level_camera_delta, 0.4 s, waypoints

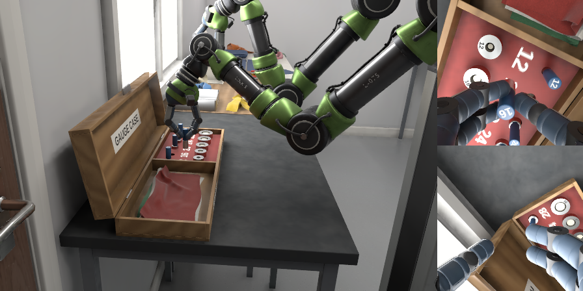R -43 183 1284, -31 95 2, 77 27 -58, 30, tips 0 -24 145, 12 23 146, -12 23 147. L -85 363 1015, 4 100 3, -96 5 -28, 4, tips 0 11 145, 12 -9 146, -12 -11 146. Base. Camera 464, 1 36 93, 100 -3 0

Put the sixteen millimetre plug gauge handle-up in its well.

R500500500500500500501t500500500i500500500m500500500 L469500519500503501496t500494498i500505498m500507497 B500500500
